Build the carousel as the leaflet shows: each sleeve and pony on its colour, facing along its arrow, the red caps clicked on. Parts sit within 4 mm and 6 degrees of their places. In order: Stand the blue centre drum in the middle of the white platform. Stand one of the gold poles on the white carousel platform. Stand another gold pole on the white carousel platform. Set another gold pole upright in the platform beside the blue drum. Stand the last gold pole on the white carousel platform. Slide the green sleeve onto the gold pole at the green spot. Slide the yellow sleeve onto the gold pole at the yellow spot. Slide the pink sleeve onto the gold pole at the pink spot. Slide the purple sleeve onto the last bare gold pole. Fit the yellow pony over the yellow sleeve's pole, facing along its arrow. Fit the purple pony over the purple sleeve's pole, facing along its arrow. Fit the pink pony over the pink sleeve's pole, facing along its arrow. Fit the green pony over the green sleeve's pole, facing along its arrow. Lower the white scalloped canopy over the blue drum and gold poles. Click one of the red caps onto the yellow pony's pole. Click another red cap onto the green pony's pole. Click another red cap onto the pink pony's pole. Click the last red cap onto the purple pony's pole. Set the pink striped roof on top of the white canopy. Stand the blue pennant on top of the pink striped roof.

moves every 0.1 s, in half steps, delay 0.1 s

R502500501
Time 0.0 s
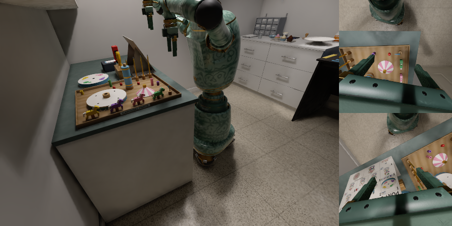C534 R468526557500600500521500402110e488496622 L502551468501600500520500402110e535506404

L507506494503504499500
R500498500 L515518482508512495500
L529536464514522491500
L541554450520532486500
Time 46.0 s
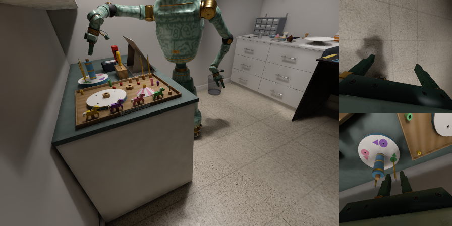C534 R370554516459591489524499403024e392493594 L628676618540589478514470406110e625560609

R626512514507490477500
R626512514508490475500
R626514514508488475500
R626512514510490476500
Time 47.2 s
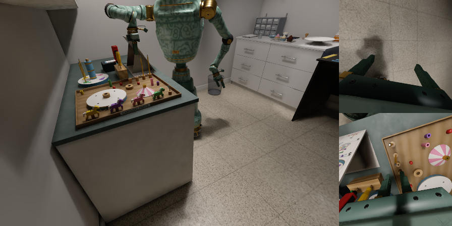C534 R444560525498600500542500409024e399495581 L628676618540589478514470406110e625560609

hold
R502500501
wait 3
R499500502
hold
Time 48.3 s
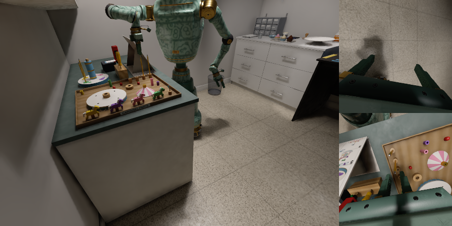C534 R448561525500600500543500410024e400496579 L628676618540589478514470406110e625560609

R501558503
R500558500
R500556500
R499546502
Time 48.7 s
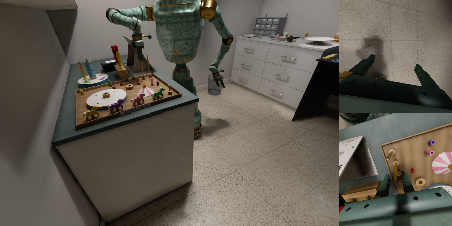C534 R448573526500600501543501410030e400502578 L628676618540589478514470406110e625560609

R501526503
hold
hold
hold
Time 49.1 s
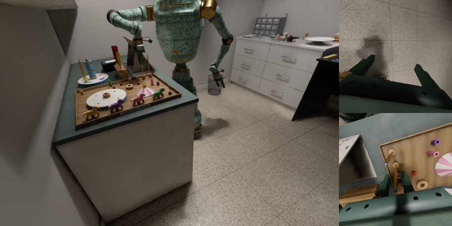C534 R448577526500600500543500410030e400505578 L628676618540589478514470406110e625560609

R500500500500500500497
hold
R500500500500500500497
R499500502500500500497
R499498502500500500497
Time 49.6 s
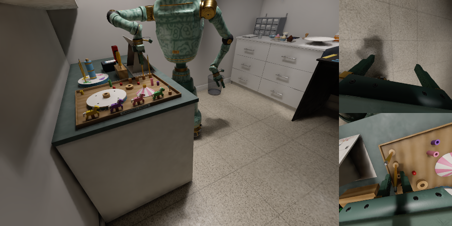C534 R448577526500600500543500410026e400505578 L628676618540589478514470406110e625560609

R500498500500500500497
R500498500500500500497
R500500500500500500497
R500500500500500500497
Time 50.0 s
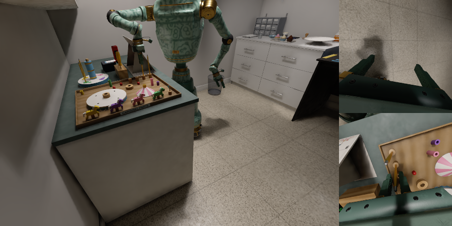C534 R448577526500600500543500410020e400505578 L628676618540589478514470406110e625560609

R500500500500500500497
R500500500500500500497
R500500500500500500497
R500500500500500500497
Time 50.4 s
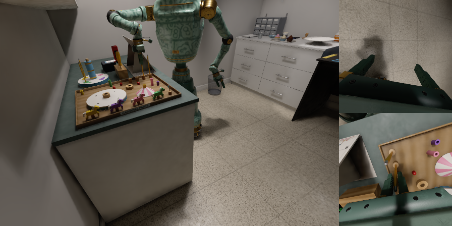C534 R448577526500600500543500410014e400505578 L628676618540589478514470406110e625560609

R501498503500500500497
hold
R500498500500500500497
hold
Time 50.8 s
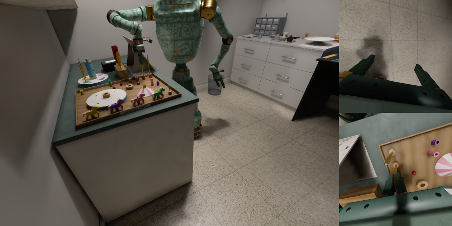C534 R448577526500600500543500410007e400505578 L628676618540589478514470406110e625560609

hold
R499496502
R499480502
R500460500
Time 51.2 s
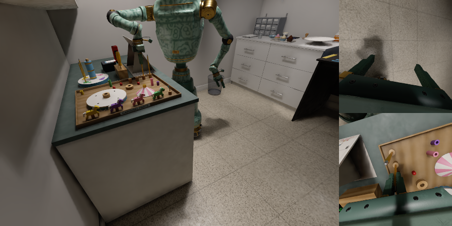C534 R448577526500600500543500410007e400505578 L628676618540589478514470406110e625560609

R500442500
R495434502500502500500
R468428509500506500500
R439428517500508500500
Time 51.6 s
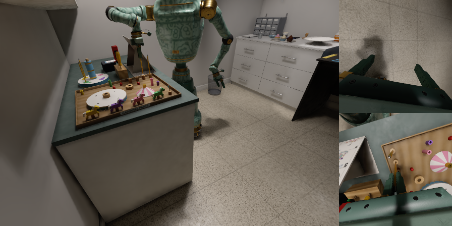C534 R446563527500600500541500409007e398497581 L628676618540589478514470406110e625560609

R410444524500512500500
R393468530500516500500
R384486531502518501500
R381496532502518501500
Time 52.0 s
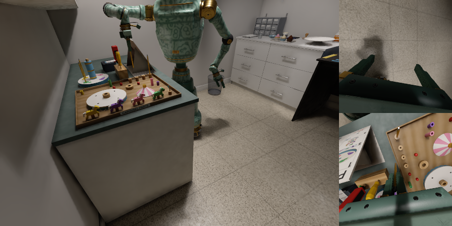C534 R428555531500600499533499406007e392494592 L628676618540589478514470406110e625560609

R381498532500520500500
R381500534500522500500
R381500534500522500500
R381502532502522501500
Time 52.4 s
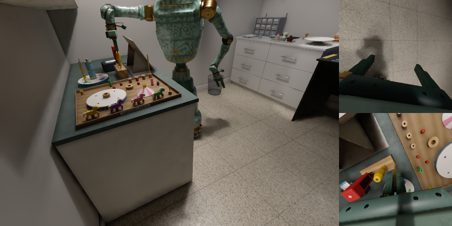C534 R404555538501600499519499402007e386495607 L628676618540589478514470406110e625560609

R382500530501522503500
R384500531499522502500
R381506532499520502500
R383516533502518501500
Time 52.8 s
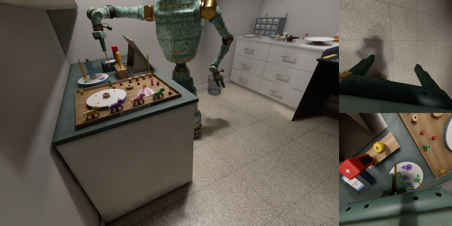C534 R379555544501600499504499400007e384496616 L628676618540589478514470406110e625560609

R394536528502514501500
R410554524499512502500
R445558514499508504500
R474550507
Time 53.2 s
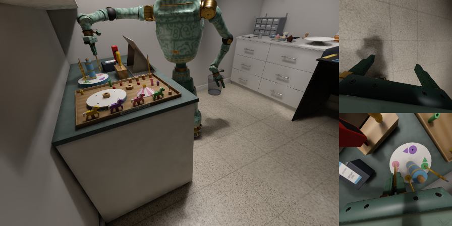C534 R358565550502600499493499400007e384500617 L628676618540589478514470406110e625560609

R493530501501502503500
hold
hold
hold
R500506500
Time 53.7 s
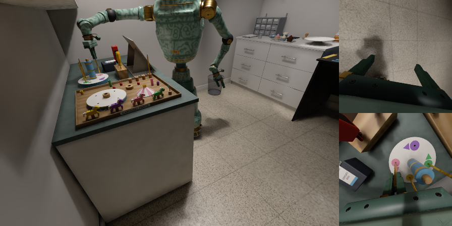C534 R357569550501600500492500400007e384502616 L628676618540589478514470406110e625560609

R500512500
R500514500
R500512500
R500510500
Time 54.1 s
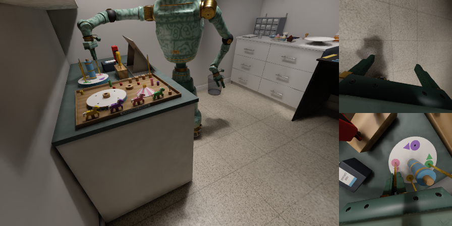C534 R357571550500600500492500400007e384503616 L628676618540589478514470406110e625560609

R500510500
hold
hold
hold
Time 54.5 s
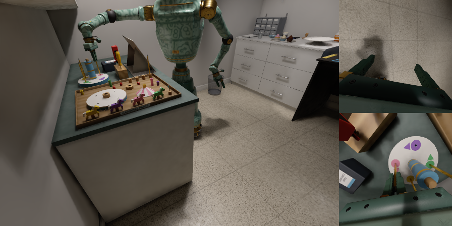C534 R357573550501600500492500400007e384503616 L628676618540589478514470406110e625560609

R500506500
R500516500
R500526500
R500530500
